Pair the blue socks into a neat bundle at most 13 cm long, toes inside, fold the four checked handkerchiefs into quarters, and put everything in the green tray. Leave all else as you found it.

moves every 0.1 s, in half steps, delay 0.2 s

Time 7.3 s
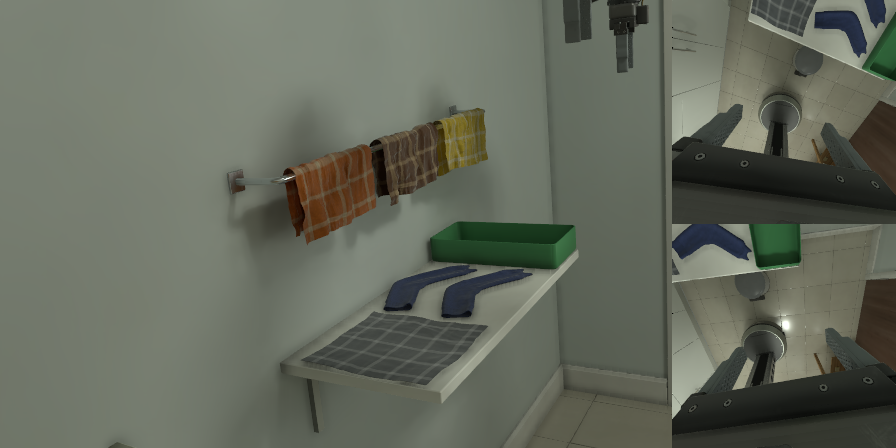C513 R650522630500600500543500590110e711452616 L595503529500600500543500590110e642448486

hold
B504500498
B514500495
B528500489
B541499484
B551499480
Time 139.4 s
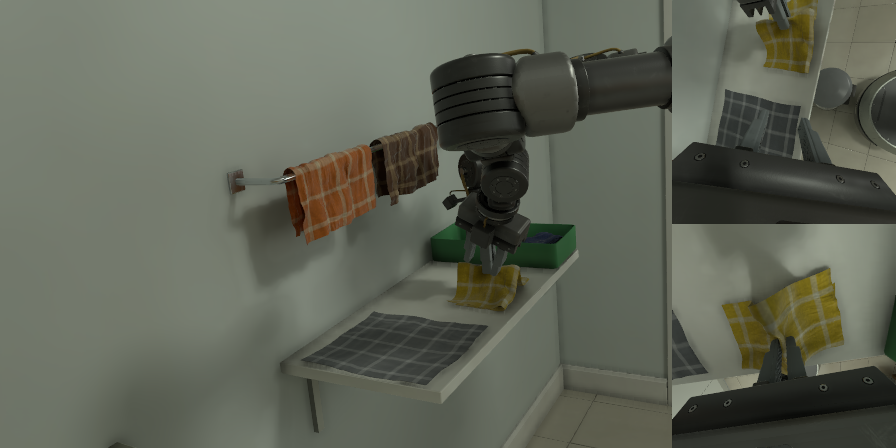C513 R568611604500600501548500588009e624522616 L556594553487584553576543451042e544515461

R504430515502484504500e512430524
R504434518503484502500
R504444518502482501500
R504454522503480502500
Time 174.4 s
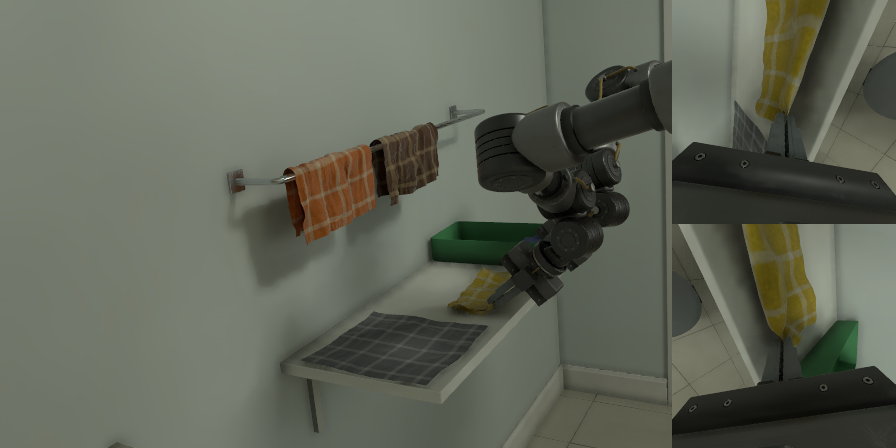C513 R591622621436565541446424535002e650536646 L564622578436565542554576465002e565540520

R500500500500500500500
hold
R500498500 L501500498
R502498497 L502500497
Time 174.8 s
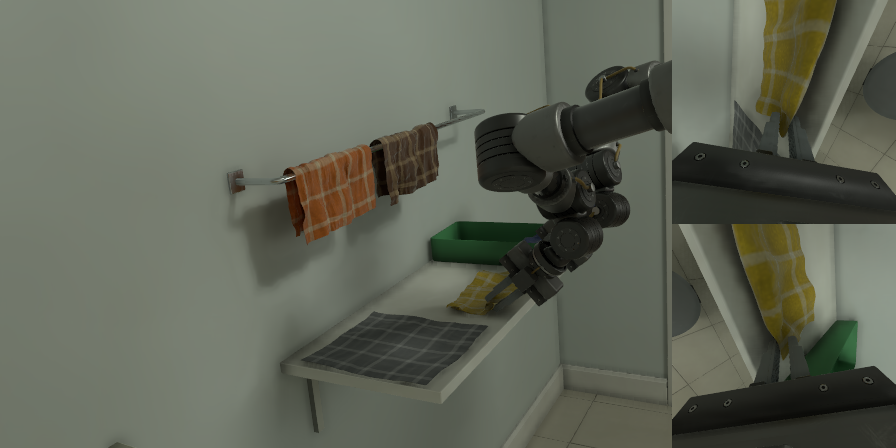C513 R591622621436564542446423534014e650536646 L564622578436565542554576465014e565540520

R506500495 L506500495e504500505
R510498493 L510498493
R514496491 L516496492
R518492489 L520492490e513502517
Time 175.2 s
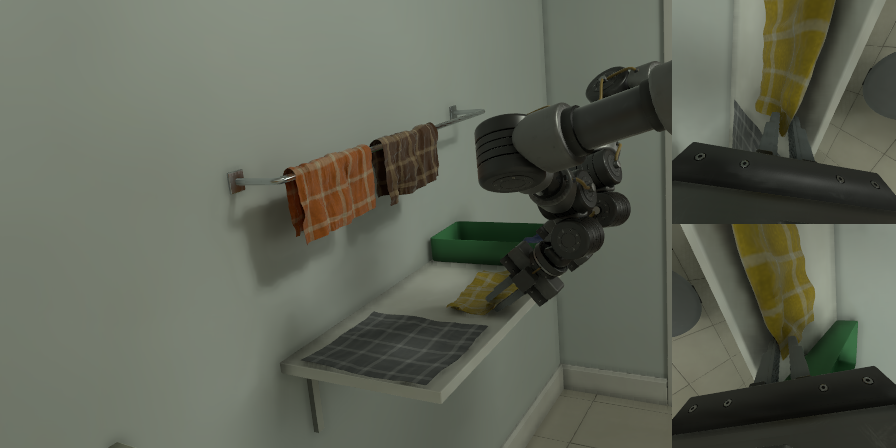C513 R592622620436564542446423534014e651538646 L565622577436565542554576465014e565541520

R519488487 L521488488e520482534
R518482489 L517480490e525454550
R514476491500500500503 L514476491e530438557
R506478495496502499500e542566496 L504478491500500500500e519440539
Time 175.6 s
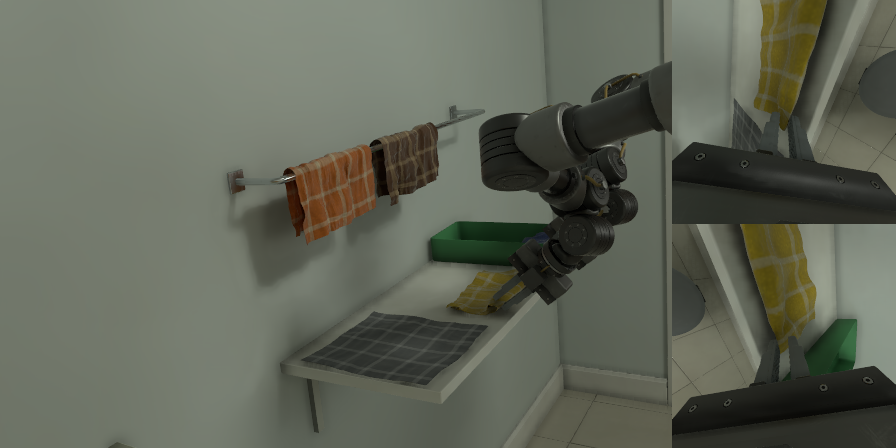C513 R596620618436564541446424535014e656545647 L568621575436565542555576465014e569537526

R500482500492506497507e531558495 L497486490499502494504e499454512
R494484501488508493500e486500492 L491490489499502492500
R490482503483512490506e447430498 L488488486499504487504
R488476503478514486500e448404507 L486486482499508484500
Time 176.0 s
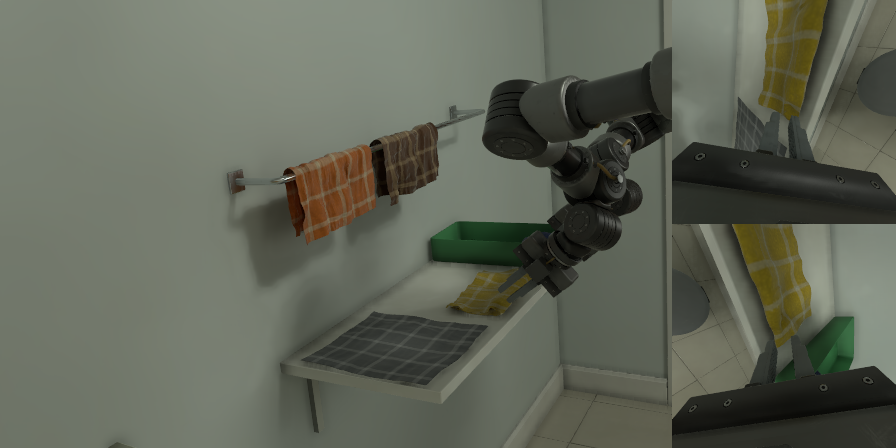C513 R597616617438567540445426539021e661554646 L569617573438566543555575465018e569527530

R489474505475516484505e466414510 L487482481500508483503e440464422
R490476503473518483500e479428509 L490482483500508483500e440474419
R489476502472518484506e484434508 L490482483499508482503e445470416
R487478498472516484500e490440507 L489484485499510482500e455474415
